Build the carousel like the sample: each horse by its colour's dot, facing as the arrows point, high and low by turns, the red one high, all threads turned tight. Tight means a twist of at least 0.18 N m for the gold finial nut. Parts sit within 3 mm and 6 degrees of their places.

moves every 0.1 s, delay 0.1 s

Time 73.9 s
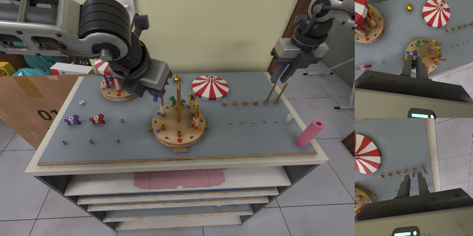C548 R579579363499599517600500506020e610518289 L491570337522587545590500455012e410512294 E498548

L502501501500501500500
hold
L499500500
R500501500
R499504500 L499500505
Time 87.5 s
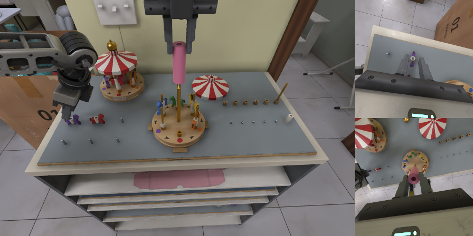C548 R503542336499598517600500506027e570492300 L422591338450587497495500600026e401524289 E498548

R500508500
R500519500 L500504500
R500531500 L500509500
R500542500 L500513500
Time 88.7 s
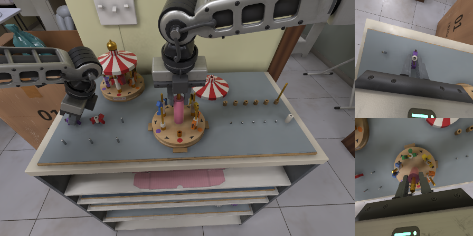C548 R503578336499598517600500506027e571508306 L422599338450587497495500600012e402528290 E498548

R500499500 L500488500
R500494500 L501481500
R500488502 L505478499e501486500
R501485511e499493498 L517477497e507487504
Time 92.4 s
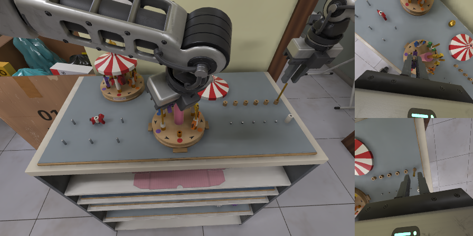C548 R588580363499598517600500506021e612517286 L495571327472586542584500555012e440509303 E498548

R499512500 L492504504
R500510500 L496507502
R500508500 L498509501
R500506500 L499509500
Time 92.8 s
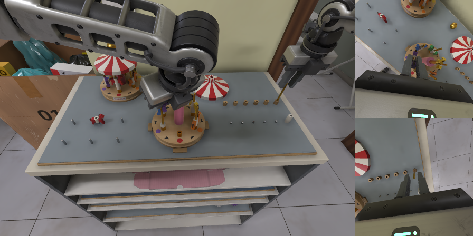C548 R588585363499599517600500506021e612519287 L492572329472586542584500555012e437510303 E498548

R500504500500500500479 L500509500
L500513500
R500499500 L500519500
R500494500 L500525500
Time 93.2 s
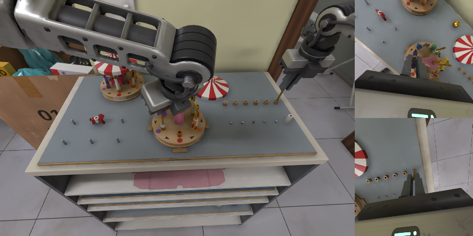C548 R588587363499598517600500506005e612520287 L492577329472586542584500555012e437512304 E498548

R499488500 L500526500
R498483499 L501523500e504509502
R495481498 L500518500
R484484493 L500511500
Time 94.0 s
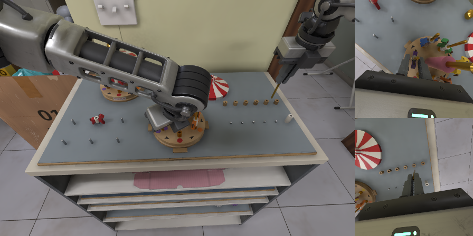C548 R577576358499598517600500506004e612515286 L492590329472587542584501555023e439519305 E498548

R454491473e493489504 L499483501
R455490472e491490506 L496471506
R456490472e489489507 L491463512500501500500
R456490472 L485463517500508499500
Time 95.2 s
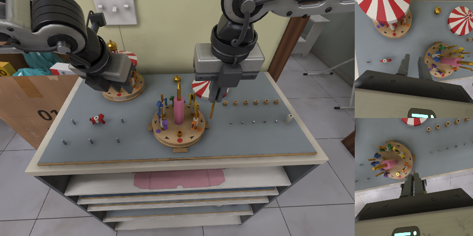C548 R520566325499598517600500506004e588501299 L465572340517589543593500462023e392514279 E498548

R469508494 L474516499499538501500
R474512497 L474518498499539501500
R478515500e477503508 L474521498499539502500
R483516501 L473524498500539502500
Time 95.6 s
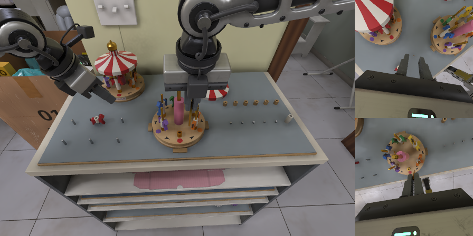C548 R509570322499599517600500506004e579501302 L455578340535590528564499423026e386520273 E498548

R489513502 L471527498500539502500e499521501
R495510501 L474526499500533501500
L482520500500522501500
L490511500501511501500
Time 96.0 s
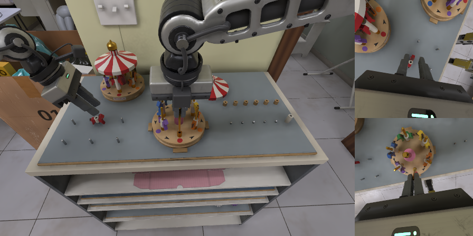C548 R504575323499599517600500506004e573503304 L443589339542590507517499401026e386528273 E498548

L496505500
hold
hold
hold
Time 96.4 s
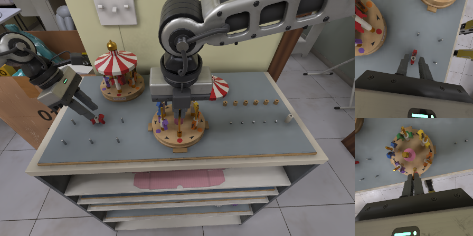C548 R504576323499599517600500506004e573503304 L440592339542591503507500400026e386529273 E498548

R500501501
hold
R500501501
R500501500
R500504500
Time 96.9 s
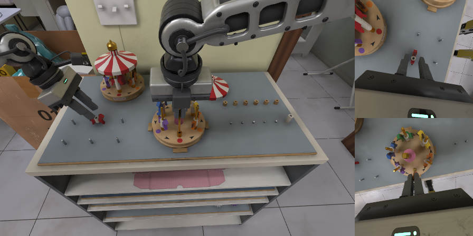C548 R504576323499598517600500506004e573503305 L440592339542591503507500400026e386529273 E498548

R500507500
R500509500
R500510500
R500507500
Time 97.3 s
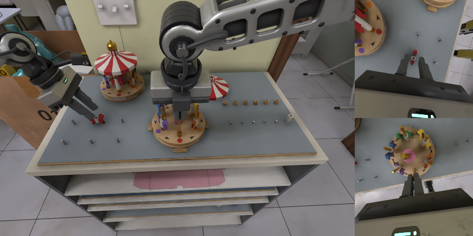C548 R504578323499598517600500506004e573505305 L440592339542591503507500400026e386529273 E498548

R500503500500500500511
hold
hold
hold
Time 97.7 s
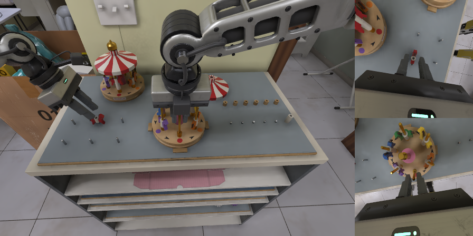C548 R504580323499599517600500506015e573506305 L440592339542591503507500400026e386529273 E498548

R500499500
R500494500
R501488500
R506483500501500500500
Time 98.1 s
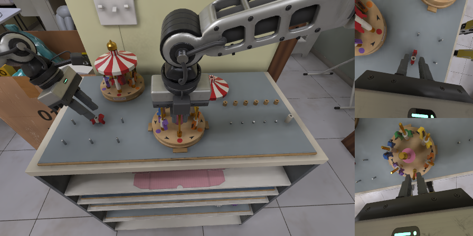C548 R504579323499599517600500506015e573505305 L440592339542591503507500400026e386529273 E498548

R514482501
R528486503502500500500
R541493504503500500500
R549499505503500500500
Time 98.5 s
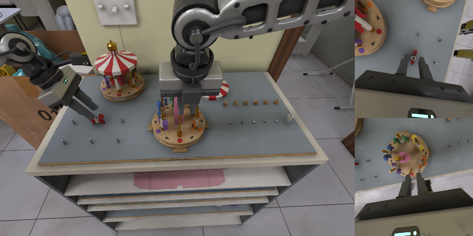C548 R512572324499598520600500506015e585502301 L440592339542591503507500400026e386529273 E498548

R551504507504500500500
R551508508504500500500e544507475
R550511509505500500511e541509473
R549513510505500500500
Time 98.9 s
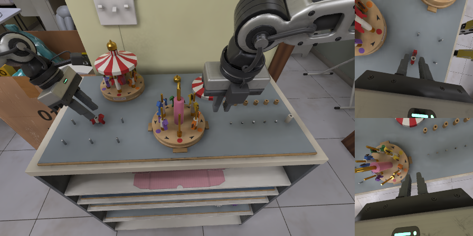C548 R531574327498597525600500506015e599504293 L440592339542591503507500400026e386529273 E498548

R549514510505500500500
R549515511505500500500
R549515512505500500500
R549516514505500500500e525516469
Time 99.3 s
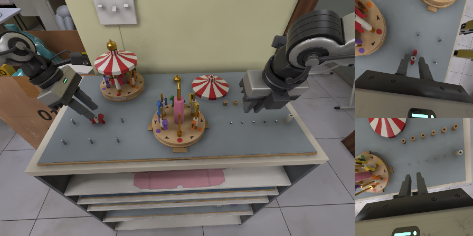C548 R555580332498594533600501506026e619513277 L440592339542591503507500400026e386529273 E498548

R548516514505500500500e520514471
R547516514505500500500
R546517513504501500500
R542516512503501499500
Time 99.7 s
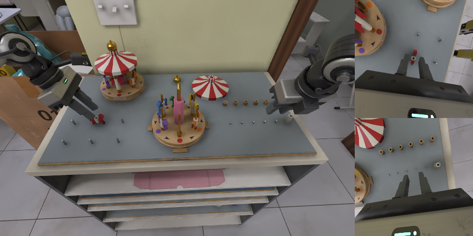C548 R575588338497592539600501506026e627520266 L440592339542591503507500400026e386529273 E498548

R535514510503500499500
R523511508502500500500
R513508504
R506504502
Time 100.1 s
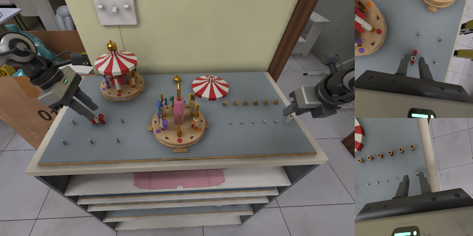C548 R587593342498591542600500506026e628523262 L440592339542591503507500400026e386529273 E498548

hold
hold
hold
R500504501
R500509501
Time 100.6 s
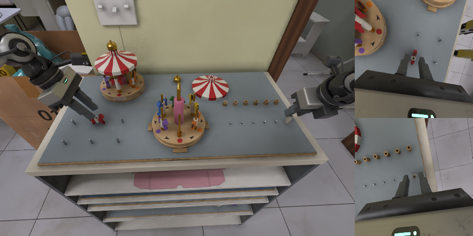C548 R589594342498591542600500506026e628523262 L440592339542591503507500400026e386529273 E498548

R500512501
R500511500
R500509500
R500505500
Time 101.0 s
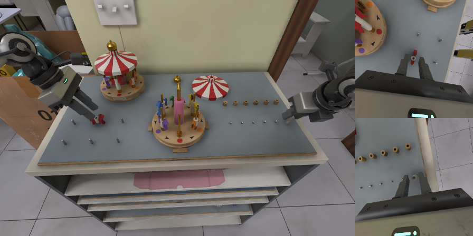C548 R589598343498591542600500505026e628524263 L440592339542591503507500400026e386529273 E498548

R500502500
hold
R500500500500500500474
hold
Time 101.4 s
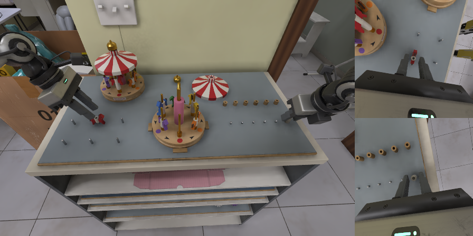C548 R589600343498591542600500506026e628524263 L440592339542591503507500400026e386529273 E498548

hold
hold
R500499500
R500494500
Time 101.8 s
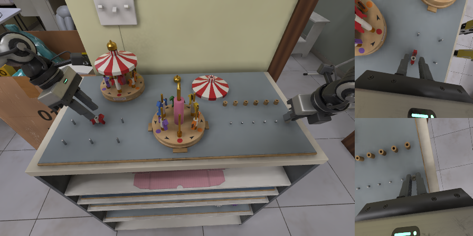C548 R589600343498591542600500506013e628524263 L440592339542591503507500400026e386529273 E498548

R499487500
R493480498
R485476496
R470476493
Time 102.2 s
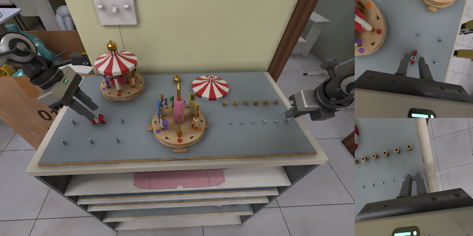C548 R588595342498591542600500506013e628524262 L440592339542591503507500400026e386529273 E498548

R457477491
R450480488500499500500 L500500500
R447483486500497500500
R446486486500495500500
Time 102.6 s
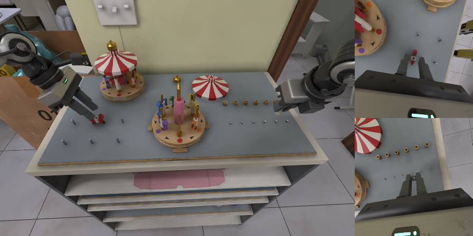C548 R572585338498591542600500506013e626520268 L440592339542591503507500400026e386529273 E498548

R446487486500494500500e478483531
R446488485500493500500
R446487485500493500500
R445488485499493501500
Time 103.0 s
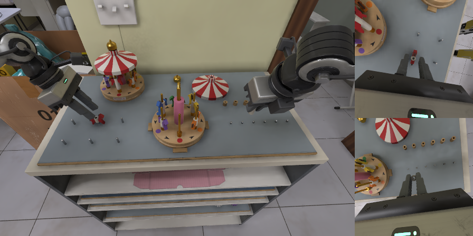C548 R549579332495590542599499514013e617514281 L440592339542591503507500400026e386529273 E498548

R445488485499492501500e462485531
R446488485500493500500e460484529
R447488486500493500500e457485526
R451489488500494501500e458488521
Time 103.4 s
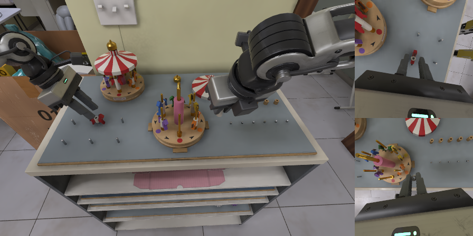C548 R526574325490591541597499525013e601508294 L440592339542591503507500400026e386529273 E498548

R457490490500496501500
R469493493
R481496496500498500500
R492499498
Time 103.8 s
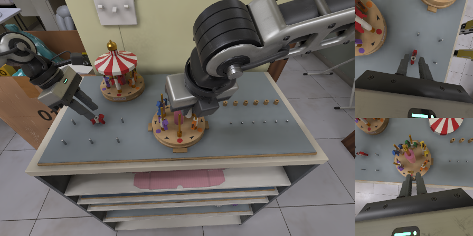C548 R508569321488591540595500530013e585503301 L440592339542591503507500400026e386529273 E498548

R498500500
R500500500
hold
R500500501
R498500504
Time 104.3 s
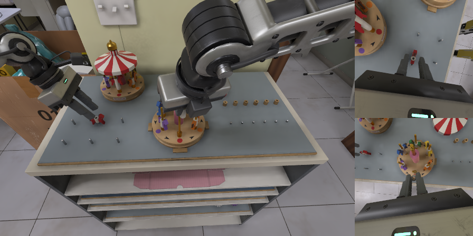C548 R505569320487591540595500532013e583503302 L440592339542591503507500400026e386529273 E498548

R496501508
R496502509
R497502507
R498503504
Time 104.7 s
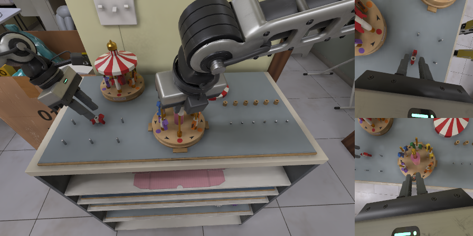C548 R504570323487591540595500532013e582504302 L440592339542591503507500400026e386529273 E498548

R498504502 L500501500
R499506501 L500505500500501500500
R500508500 L500509500
R500516500 L499512499
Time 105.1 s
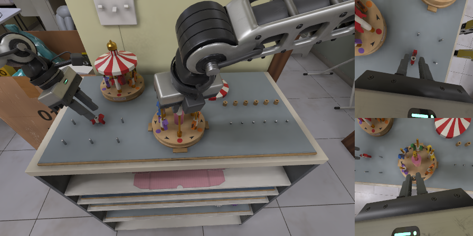C548 R503571324487591540595500532013e581505303 L440593339542591503507500400026e386530274 E498548

R500523500 L499513499
R500529500e496513505 L499512500
R500530500e495514505 L500510500
R500527500e496515505 L500507500
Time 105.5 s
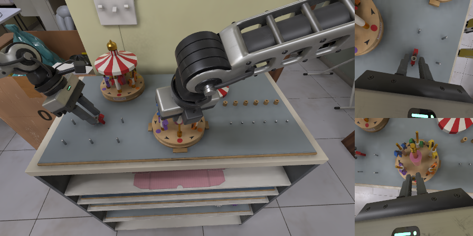C548 R503580324487591540595500532013e579509305 L440598339542591503506500400026e386531274 E498548

R500521500e497510503 L500504500500501500474
R501513500e498507502
R500505500500500500510 L500499500
R500501500 L501494501
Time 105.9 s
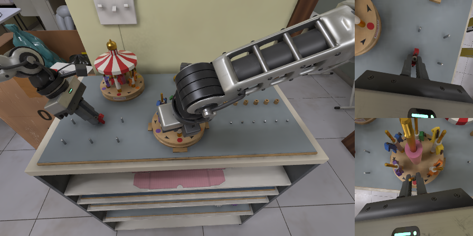C548 R503589324487591540595500532013e578514306 L440600339542591502505500400012e387532274 E498548

R500500500 L501489500
R500493500 L501481500
R500484499 L504476499
R501472497 L516474496
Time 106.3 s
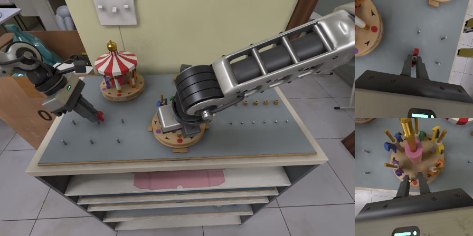C548 R503589324487591540595500532023e578514306 L440596339542591503505500400012e386531274 E498548

R503461495 L529474492
R507455495e513474488 L540476488
R512456498e517475485 L544479485
R518464509 L547481482e510489512
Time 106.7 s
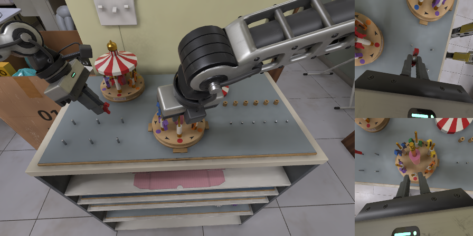C548 R505574322487591540595500532023e582506303 L451585336542591503506500400012e387527275 E498548

R523473522 L547483481e513486514
R526483535 L548485480
R526492543500500500519 L548486480
R525500547499500500500 L548486481
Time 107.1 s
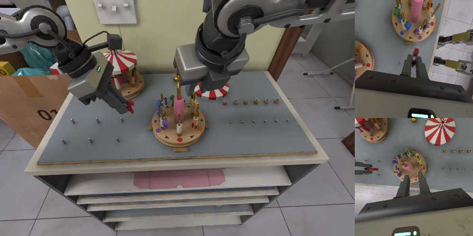C548 R514560331487591540595500532023e592502297 L471576328542591503505500400012e393521281 E498548

R523507548e505510502 L548488483
R521513548499501499500e499510505 L545490488
R519517548498501499500e494512508 L539492493
R516522547498500499500 L527496499
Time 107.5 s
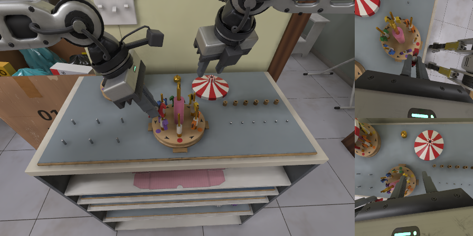C548 R524564354488592538595500531042e594508299 L494571321542591502505500400012e406516292 E498548

R514525545498500499500 L517497502
R512530542498500499500 L508499502
R510533540498500499500
R507533534
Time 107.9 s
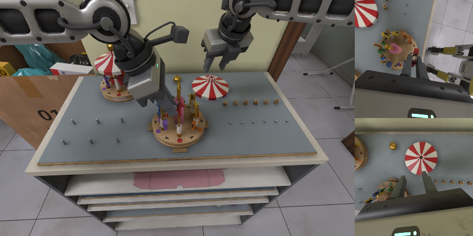C548 R531576372489593534595500531042e586517304 L500570321542591502506500400012e410515295 E498548

R505530527499500500500
R502523518
R500515510
R499507504
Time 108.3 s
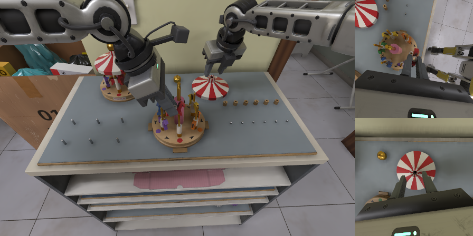C548 R533586382489594532595501531042e581524307 L500570321542591503505500400012e410515294 E498548

R500502501500500499500
hold
hold
L503500502
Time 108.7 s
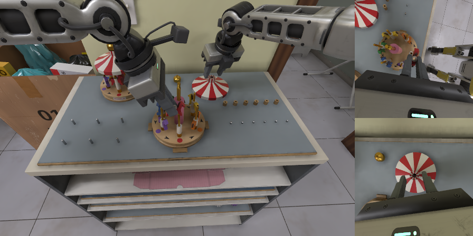C548 R533588383490594532595500531042e579525307 L500570321542591502505500400012e410515294 E498548

L506501504
L506502505
L505504505
L503507502
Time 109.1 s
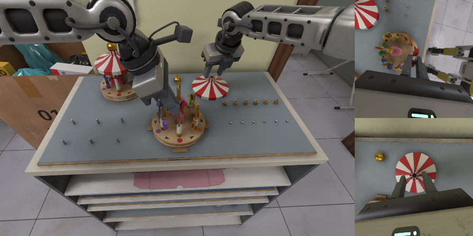C548 R533588383490594532595500531042e579525307 L502571323542591502505500400012e412516296 E498548

R500501500 L502509501
R500504501 L501508500
R501508501 L500508500
R501511501 L500508500
